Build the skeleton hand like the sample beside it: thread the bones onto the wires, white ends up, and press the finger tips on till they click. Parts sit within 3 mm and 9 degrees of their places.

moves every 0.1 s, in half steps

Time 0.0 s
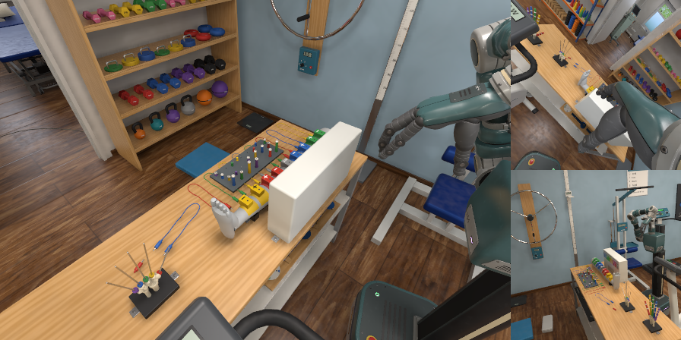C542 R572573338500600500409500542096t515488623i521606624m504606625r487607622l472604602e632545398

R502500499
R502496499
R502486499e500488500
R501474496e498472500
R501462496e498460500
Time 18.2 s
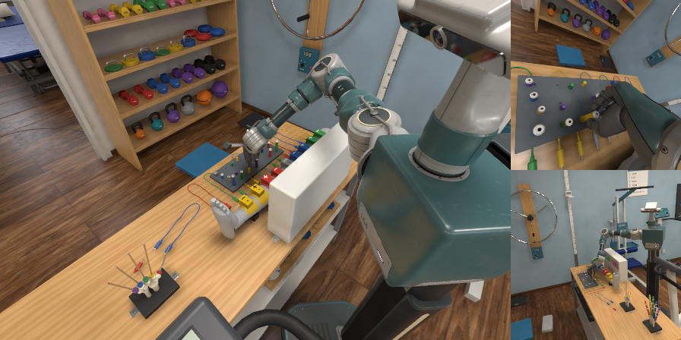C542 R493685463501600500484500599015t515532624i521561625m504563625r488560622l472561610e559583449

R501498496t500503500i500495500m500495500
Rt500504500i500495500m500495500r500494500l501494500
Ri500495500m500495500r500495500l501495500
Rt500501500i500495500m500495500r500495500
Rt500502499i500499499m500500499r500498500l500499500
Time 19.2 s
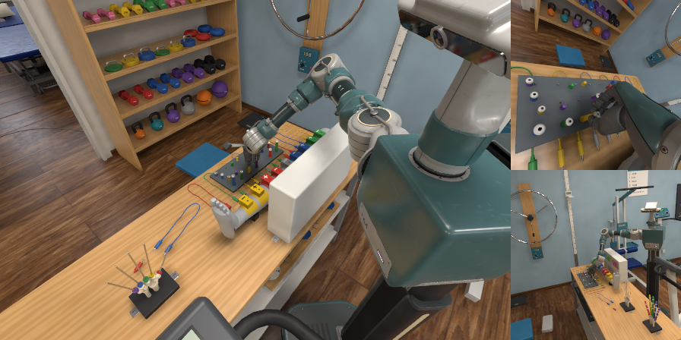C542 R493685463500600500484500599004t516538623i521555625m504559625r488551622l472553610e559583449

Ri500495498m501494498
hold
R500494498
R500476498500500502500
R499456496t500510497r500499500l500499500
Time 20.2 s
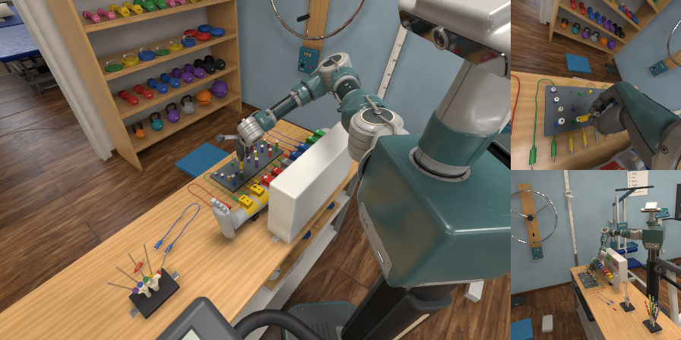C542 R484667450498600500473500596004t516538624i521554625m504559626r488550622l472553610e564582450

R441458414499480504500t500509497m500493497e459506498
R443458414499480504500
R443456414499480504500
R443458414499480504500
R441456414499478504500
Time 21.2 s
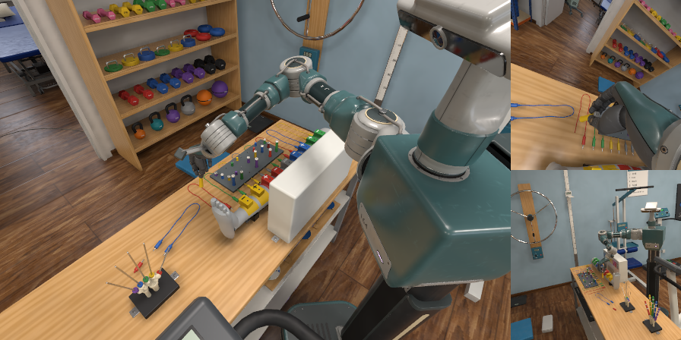C542 R453645404492600496439499579004t516538624i521554625m504558626r488550622l472553610e533582444

R457458407499478504500
R461458404499478504500
R464460403499480504500
R467458399499480504500
R469460398499478504500e437480454
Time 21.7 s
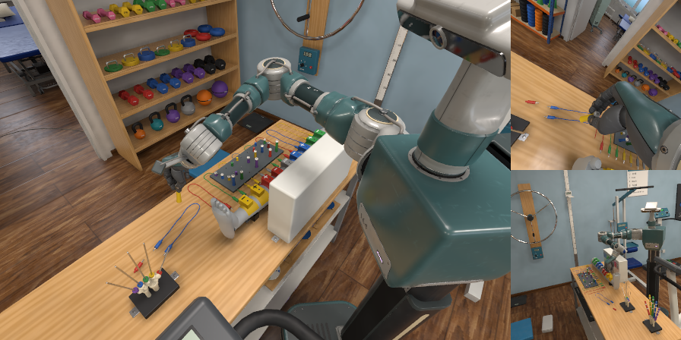C542 R443635378490599493424497565004t516538624i521554625m504558626r488550622l472553610e515579434

R473460399499478504500e441480453
R475460399499478506500e446484452
R477462398499480506500e447486448
R477462400499480504500e450480445
R479464408499482504500
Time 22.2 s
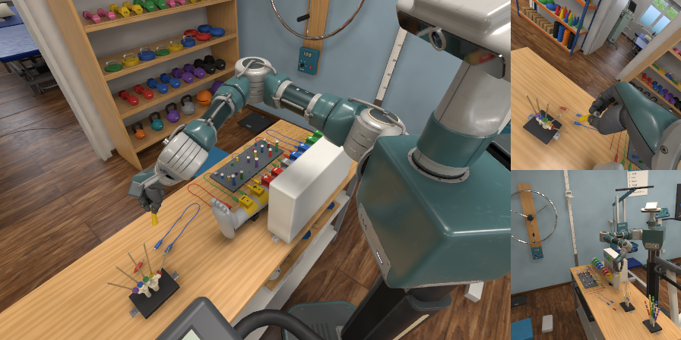C542 R435625352488599490413494550004t516538624i521554625m504558626r488550622l472553610e500573420

R481472423499484504500
R488492448500488502500t499509497i500497499m501492496
R493508468
R497510485498498501500
hold
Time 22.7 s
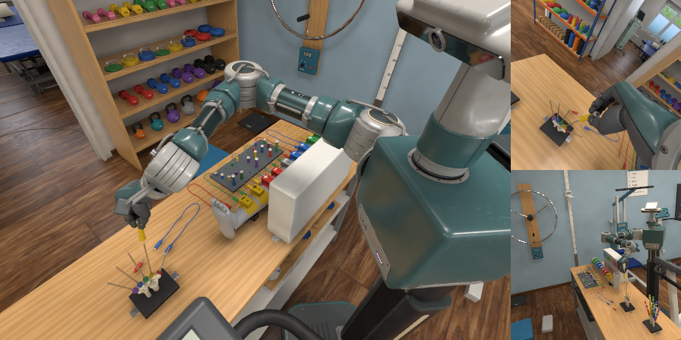C542 R432624342487599489410493544004t516537624i522554625m504558625r488550622l472553610e494573412

hold
hold
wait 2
R500502498502500499500
R500506498
R499508498505500497500
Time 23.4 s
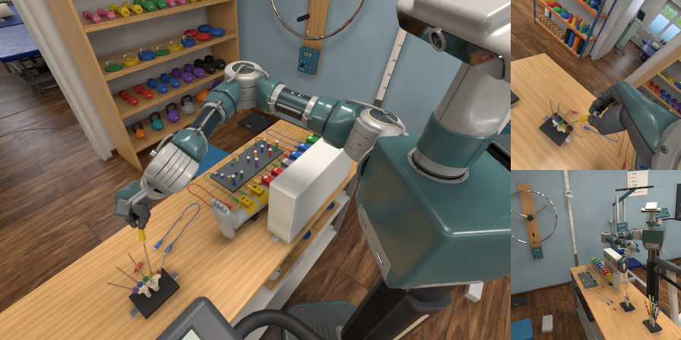C542 R432624342488599489410494543004t516537624i522554625m504558625r488550622l472553610e493573412

R499510498505500497500
R497510497503500497500
R499510498502500499500
R500510498
R501510496
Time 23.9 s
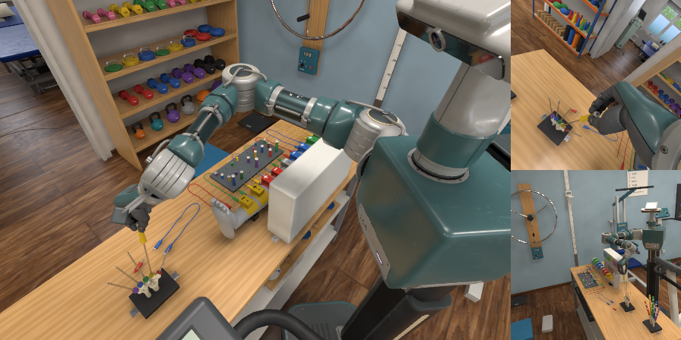C542 R431628342490599492410494543004t516537624i522554625m504558625r488550622l472553610e492574410

R501510496
R501510496
R501510496
R501510496
hold
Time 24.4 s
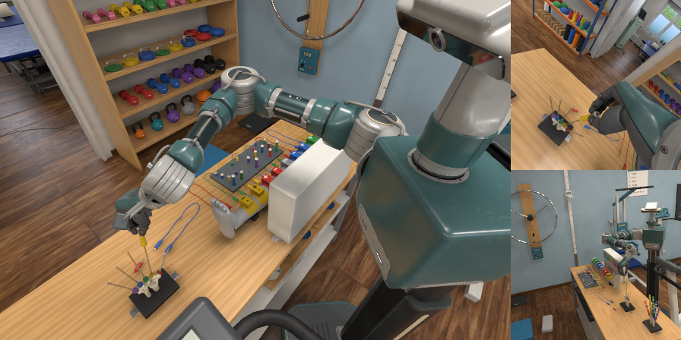C542 R431631341490599492410494543004t516537624i522554625m504558625r488550622l472553610e492576410

hold
hold
R501512496e499498498
R499530494
R498552491
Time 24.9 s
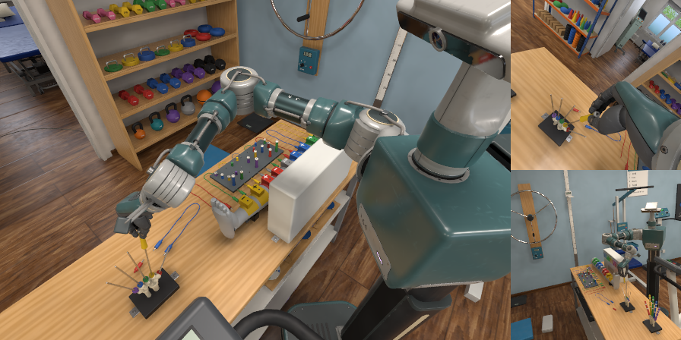C542 R431633341490599492410494543004t516537624i522554625m504558625r488550622l472553610e491576409

R496566491
R494572490
R494572490t499507498i499498500m500494497
R497572489t500502499i500499500m500498499e491536479
R497568489t500499500i500501500m500501500r500501500l500501500e492530482
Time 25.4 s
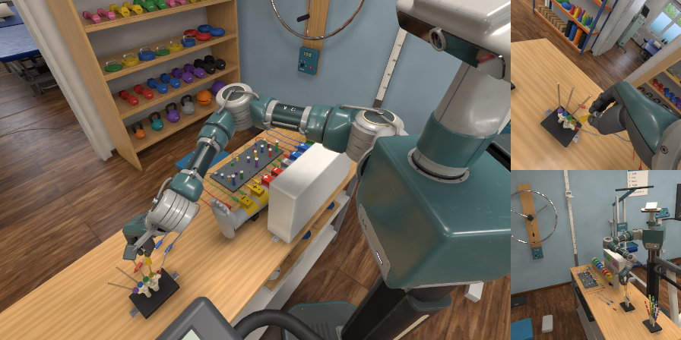C542 R429651339490599492410495543004t516537624i521554625m504558625r488550622l472553610e489586405

R496556491500500500500t500499500m500501500r500502500l500502500e494526484
R499542494t500501500m500499500r500501500l500501500e497522489
R501520496t500500499m500500499r500501500l500501500
Rt500497500i500504500m500503500r500504500l500504500
Rt500495500i500505500m501505500
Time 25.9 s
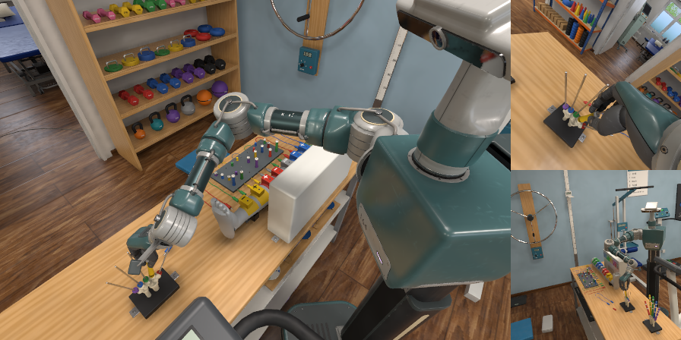C542 R428662338491599492410495543008t516535624i522556625m504561625r488553622l472555610e488590402

Ri500506500m501505500
Rm500501500r500505500l500505500
Rr500508500l500507500
Rt499500500l500507500
Ri500501500
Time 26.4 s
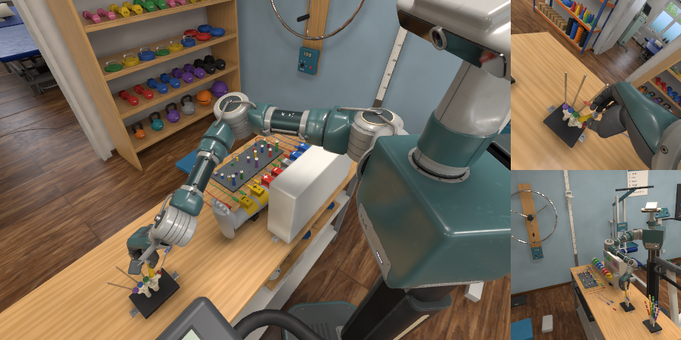C542 R428662338491599492410495543017t516531624i522562625m504564626r488562622l472564610e488590402

hold
hold
R504478501t500499500i499501500
R505454503t500498500i499502500m500501499r500502500l500502500
R509426506
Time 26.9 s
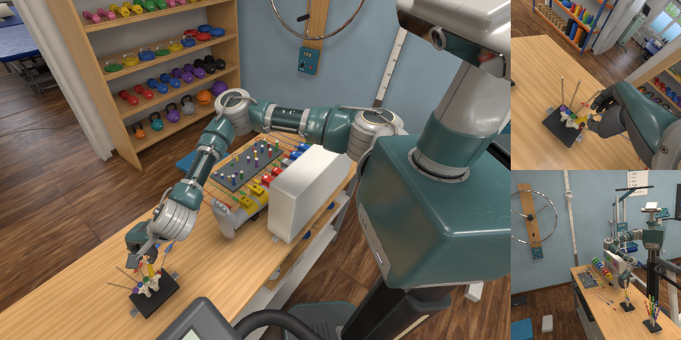C542 R428658338490599492410495543018t515531624i521563625m504564625r488564622l472566610e488588404

R512412509t500498500i500502500m500502500e509452523
R513416515500502500500
R514436520500504500500
R516466537500506498500
R521492557500510498500
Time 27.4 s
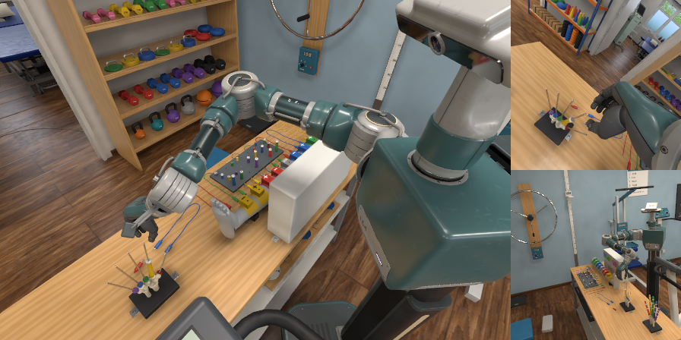C542 R432640346491599492412495547022t515529624i521565625m504565625r488565622l472567610e492579411

R526508578500516498500
R531514594500518498500e547504561
R533516601503518497500
R533518601503520497500
R534518599501520496500
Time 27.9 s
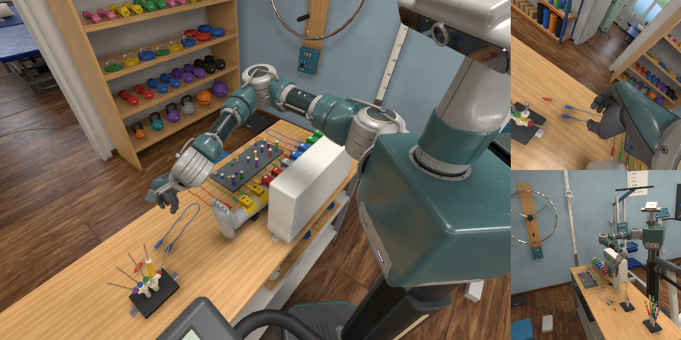C542 R439644371492600495421497561022t515529624i521565625m504565625r488565622l472567610e505581426

R536516597500518498500e563502554
R540518598500518498500e568502549
R542518597500520498500e569504546
R545518595501520496500e570504542
R548522592501520496500e571504538
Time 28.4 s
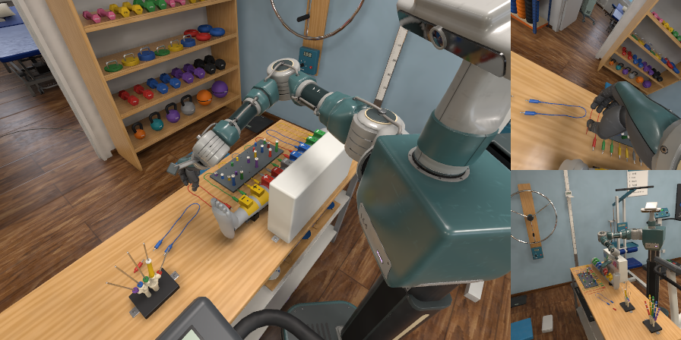C542 R450649398494600496433499574022t515529624i521565625m504565625r488565622l472567610e523582439

R550524590500520498500
R553522589502520499500
R557524588503520497500
R559526586501520496500
R562526585500518498500
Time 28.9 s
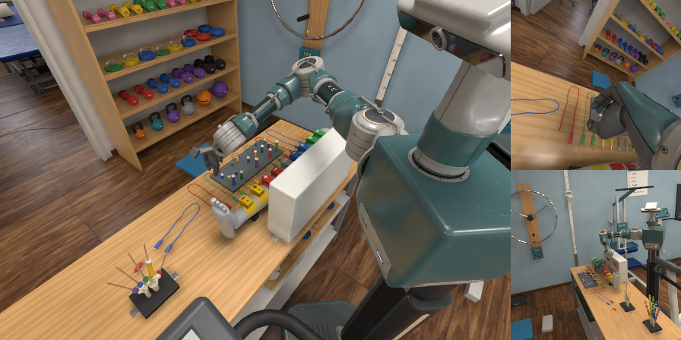C542 R465656422495600498447500585022t515529624i521565625m504565625r488565622l472567610e543583447

R564526583500518498500
R565526581500520498500
R563526581503520497500
R563528581503520497500
R563528581500518498500
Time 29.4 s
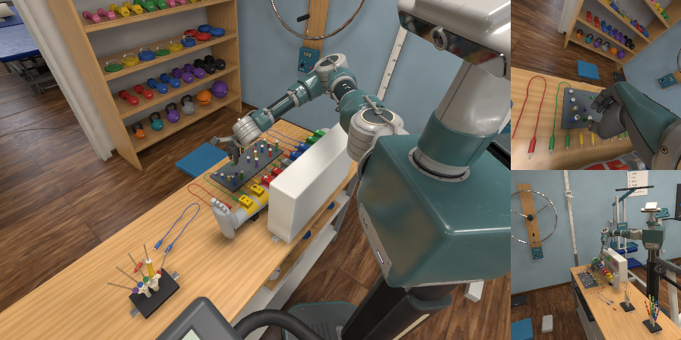C542 R481664445497600499463500593022t515529624i521565625m504565625r488565622l472567610e561582450

R564526583500518498500
R564526583500520498500
R563526581501520496500
R560528576501518496500
R550536566502516499500
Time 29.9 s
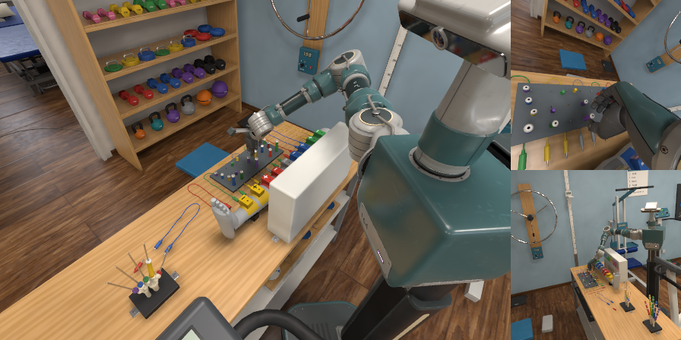C542 R496670465500600499478501598022t515529624i521565625m504565625r488565622l472567610e573580449

R539546551502512499500
R524548528
R510542511500502500500
R502524500
R500508498
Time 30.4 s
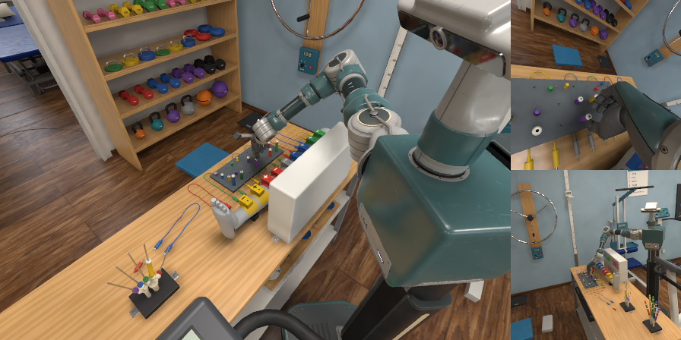C542 R501681472500600500484500599022t515529624i521565625m504565625r488565622l472567610e570580449

hold
hold
R500510498i500501500
R500524498t500502500i500498500m500497500r500496500l500496500
R501530496t500504500i500496500m500496500
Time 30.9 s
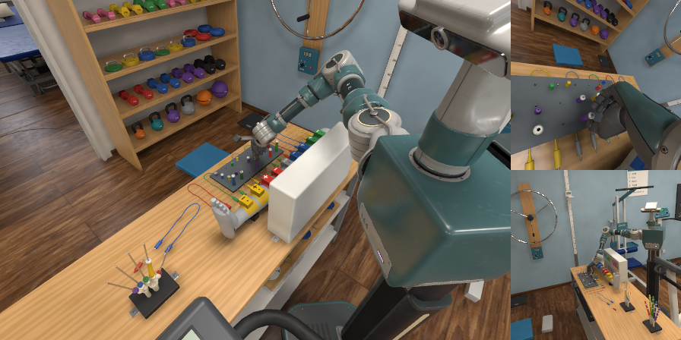C542 R501685472500600500484500599020t515530624i521565625m504564625r488563622l472565610e568581450

R500528498m500495500r500494500l500494500
R501518496500502500500t500504500i500496500m500495500r500494500l500494500
R500508498t500503500i500496500m500495500r500494500l501494500
Rt500503500i500496500m500495500r500494500l501494500
Rt500503500i500495500m500494499r500494500l500494499
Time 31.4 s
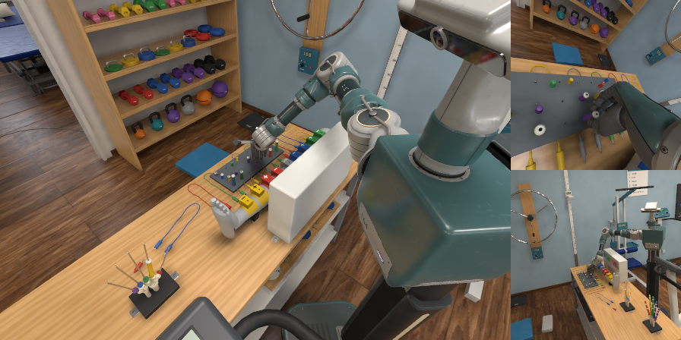C542 R501689472500600500485500599009t515534624i521559625m504557626r487555622l473556610e564582450

Rt500499500i500495500m500500499
Rt500503499i500499499m500499499r500498499l500499500
Rt501508498i500499499m500498499
Rt501510497
R503500497t501508498i500497499
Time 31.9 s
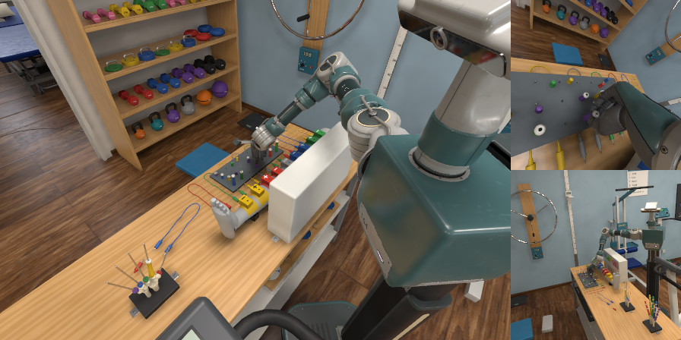C542 R501689472500600500485500599007t516536624i521558625m504557626r487552621l472554610e564582450

Ri500496498m501496498l500499500
Rt499506498i500495498m501495498
hold
Rt499507498i499496499
hold
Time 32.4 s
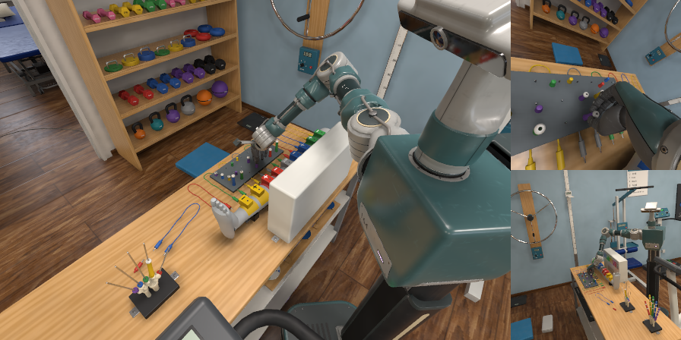C542 R501689472500600500485500599006t516536624i521557625m504557625r487552621l472553609e564582450

R500488498
R500466498t499508498
R494446490500498500500
R485438476500494498500
R472442456500488498500t499509497
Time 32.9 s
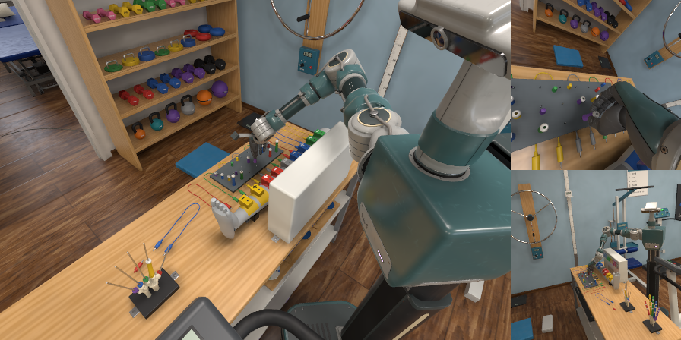C542 R499678469501600500482500598006t516536624i521557625m504557626r487552621l472553609e569580449

R455454438501484496500i500495498
R444462425501480494500
R438466415501478494500t499509497m500495498
R437466413501478496500
R437464411501478496500
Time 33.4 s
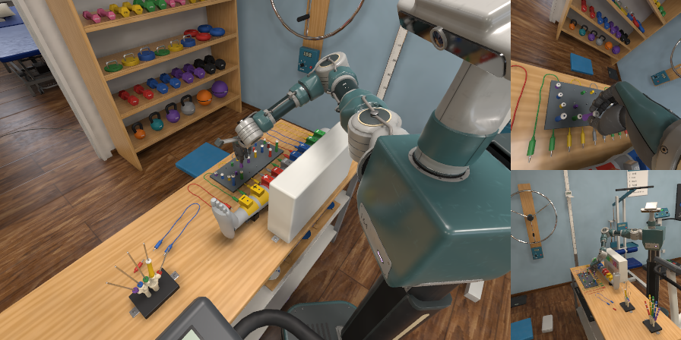C542 R484668448505600502463500593006t515536624i521557625m504557626r487552621l472553609e562582450

R437462413501478494500
R439464413501478494500
R439464411501478494500
R439464411501478496500
R439464413501478496500e422504481
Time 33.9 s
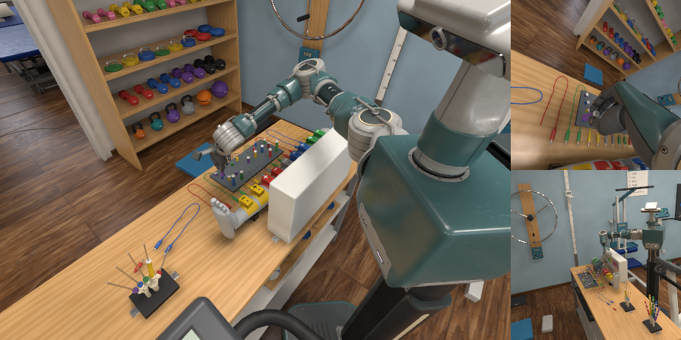C542 R467658425509599504445501584006t515536624i521557625m504557626r487552621l472553609e544585447

R439464413501478494500e419496476
R437464411501476494500
R440468409501476496500
R442470410501478496500
R440472409501478496500
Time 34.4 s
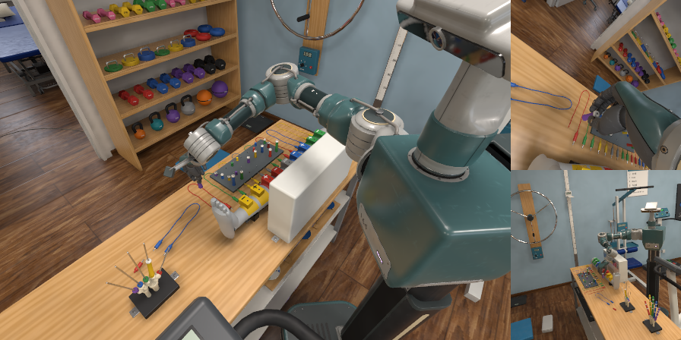C542 R452651404512599508430503572006t515536624i521557625m504557626r487552621l472553609e522584439

R440474407501478496500
R440476407501478496500e426492447
R442478408501478494500e426490439
R442478408501478496500e431490436
R443480406501476496500
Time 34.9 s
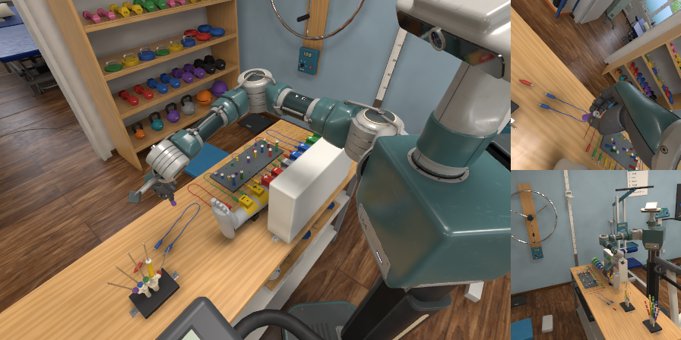C542 R434644378515598512416506554006t515536624i521557625m504557626r487552621l472553609e502583423

R443482406501476496500
R443482404501478496500
R443484404501478496500
R443484404501478496500
R443484406501478496500
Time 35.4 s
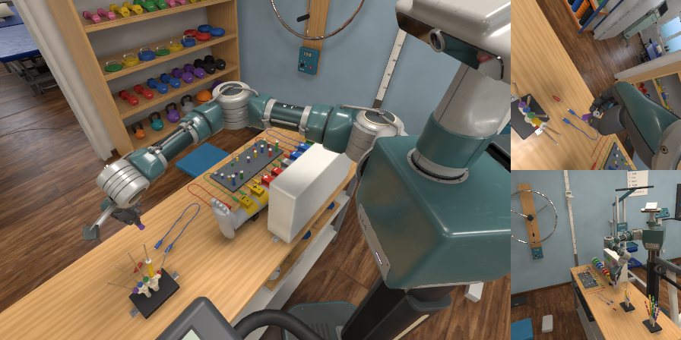C542 R418640353517597517407510536006t515536624i521557625m504557626r487552621l472553609e487582402

R443484406501478496500e459492404
R444484406501478496500e465492397
R454486402501476496500e474496397
R469490398501476496500e481498399
R491492403500478498500
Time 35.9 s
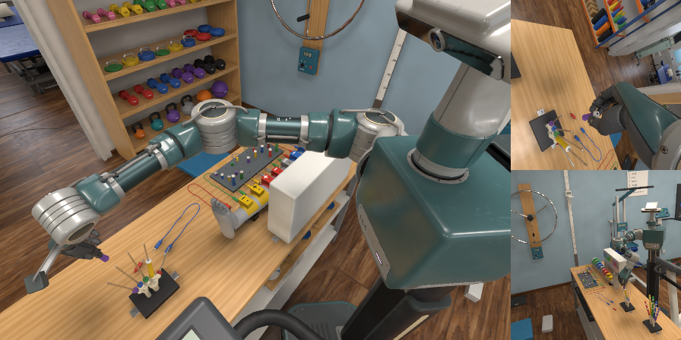C542 R405637327518596522402515515006t515536624i521557625m504557626r487552621l472553609e479580375

R511494412500482498500
R519504437500486498500t498509497i499496499m501494497
R517516463500492498500
R512518484500496500500
R507510496
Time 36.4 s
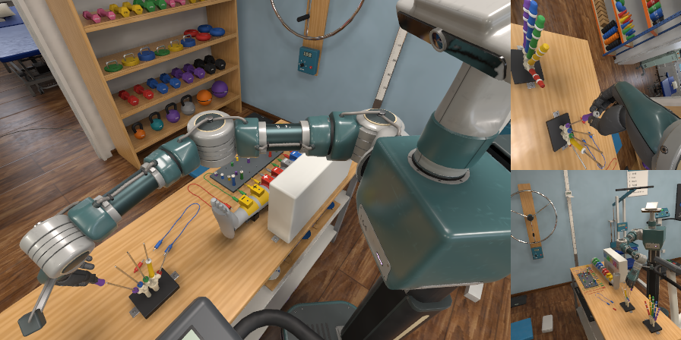C542 R408639315517596524402516506006t515536624i521557625m504557626r487552621l472553609e479582366

hold
Rt499507498i500496499
Rt499505498i500497499m500495498
hold
Rt499506498
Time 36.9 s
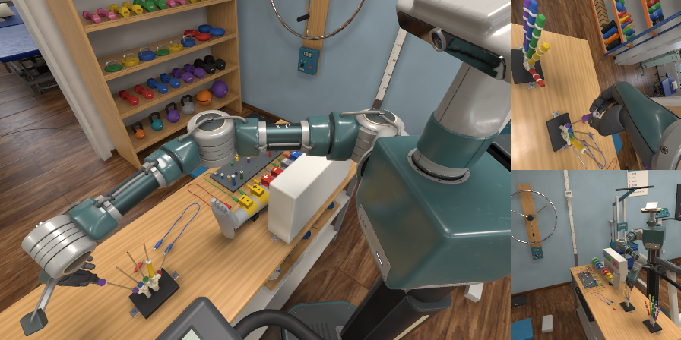C542 R408640315517596524402516507006t515535624i521557625m504556625r487552621l472553609e479582366

hold
R504498499
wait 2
R502498499
R502498499500500498500
R502502499503500497500
R502506499503500497500
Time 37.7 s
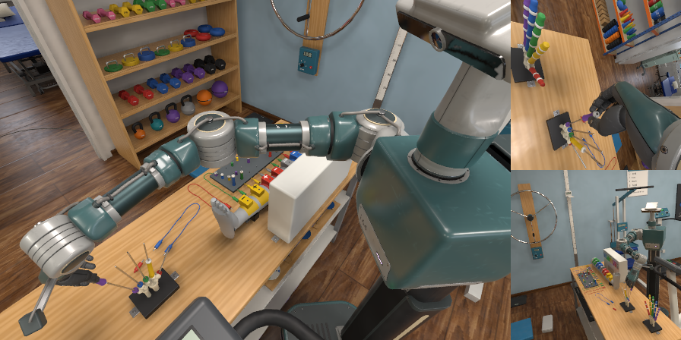C542 R408640316519595525402518507006t515535624i521557625m504556625r487552621l472553609e479582365

R504510501503500497500
R504510501
R506510501
R506510501
R506510501
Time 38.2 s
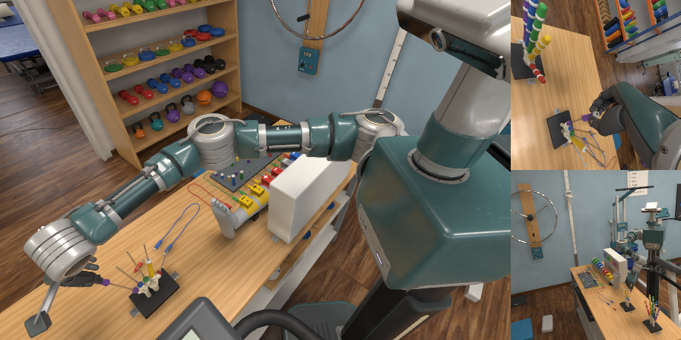C542 R409643316520595525402519507006t515535624i521557625m504556625r487552621l472553609e479584365

R504508499
hold
hold
hold
R507514504
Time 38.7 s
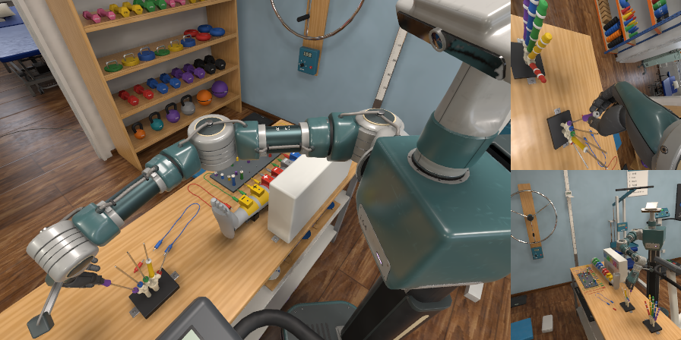C542 R409644317520595525402519507006t515535624i521557625m504556625r487552621l472553609e479584365

R511534507
R513556513
R517566516t499505499i500498500m500497499e503530515
R519574517t500502500i500499500m500499500e504532515
R519572515t500499500i500501500m500501500l500501500e505532514
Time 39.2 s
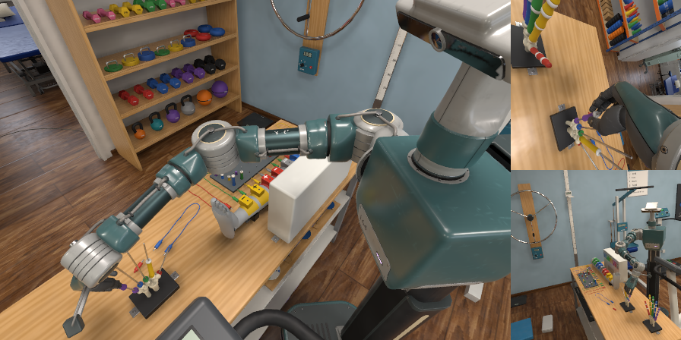C542 R413660321520595525402519507007t515535624i521557625m504557626r487552621l472553609e479591370

R516560512t500499500r500502500l500502500
R512542509t500501499i500499499m500499499r500499500l500499500
R507522504t500501500i500500499m500499500r500501500l500500501
Rt500497500i500503500m500503500r500503500l500503500
Rt500496500i500505501m500504500r500504500l500504500
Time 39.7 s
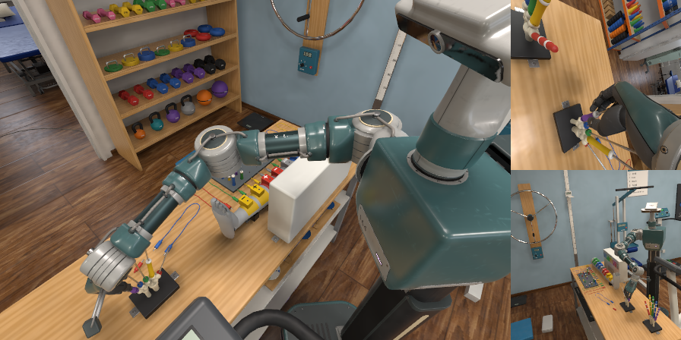C542 R414668323520595525402519507011t515533624i521559625m503559626r487554621l472555610e480596371

Ri500504500m500504499
Rt500499500i500502500m500504500r500505500l500505500
Rm500502500r500508500l500507499
Rl500507499
hold
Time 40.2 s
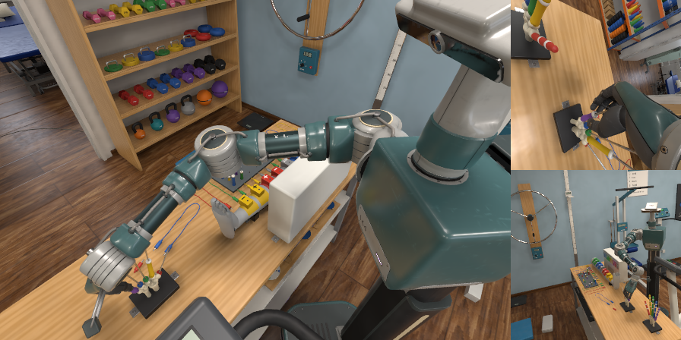C542 R414668323520595525402519507017t515531624i521562625m503563626r487562621l472563609e480596371

hold
R499478494t500499500i500501500l500501500
R495456488t500498500i500502500m501501499r500502500l501502500
R488430481m501501499
R485414478t500498500i500502500m500502500l500502500
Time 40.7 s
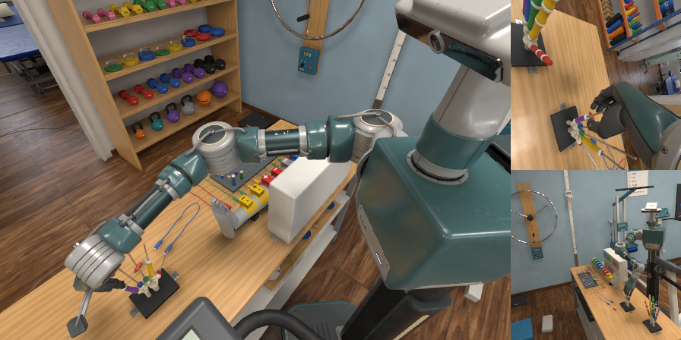C542 R412658320520595525402519507020t515529624i521564625m504564625r487565621l473567609e479592370

R483414484500502502500
R484428498500504502500e497464487
R484454525500510502500e498474501
R483474552499516504500e501488523
R491492580499522506500e506498553
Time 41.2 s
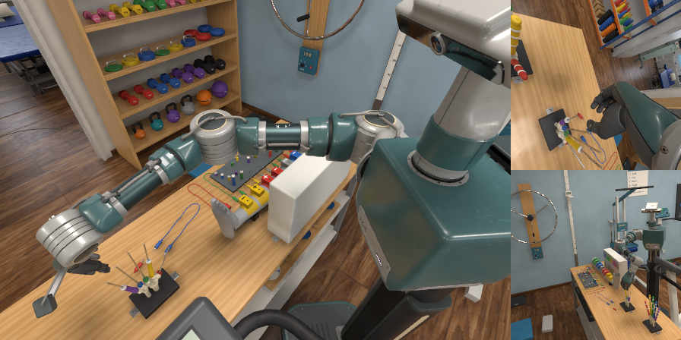C542 R408645324520595523402517514022t515528624i521565625m504565625r487565621l472568609e479584371

R501496597498526508500e510496570
R525504599499528506500e517500584
R545504593499528506500e522500590
R559504588501526506500
R561502589501526506500
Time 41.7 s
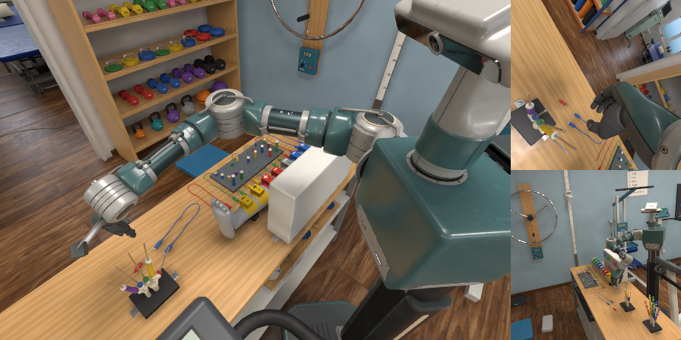C542 R416645352518597517409511539022t515528624i521565625m504565625r487565621l472568609e484584394

R561502587499528506500
R561506587499528506500
R561506587499526506500e547498577
R561506587499526506500
R561506587501528506500
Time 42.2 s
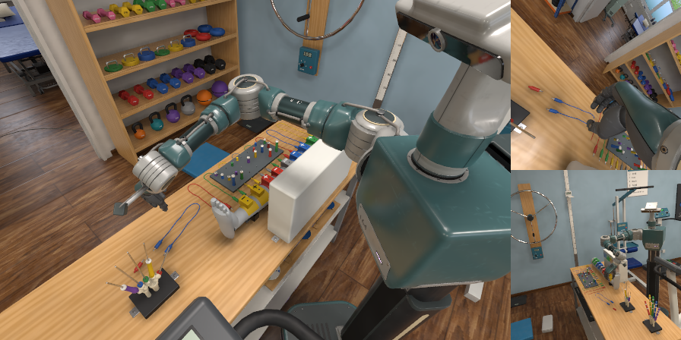C542 R431647373516598511419507559022t515528624i521565625m504565625r487565621l472568609e496584416

R561508587501528506500
R559512586499526506500
R559514588499526506500
R559520586499528506500e569500556
R560522584499528506500
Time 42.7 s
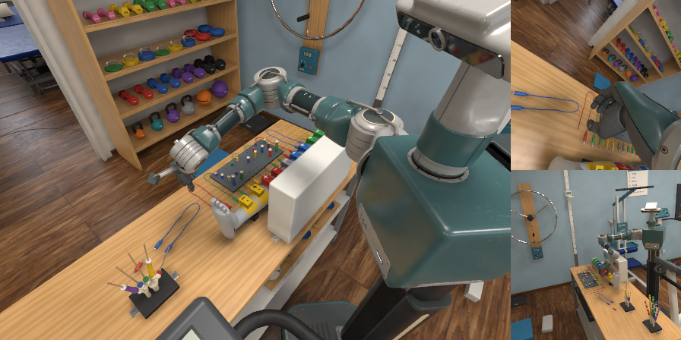C542 R446651397512599506436503577022t515528624i521565625m504565625r487565621l472568609e513585433

R558526584499528506500
R558530584499526506500
R558534582501526506500
R558536582501528506500
R556540582499528506500
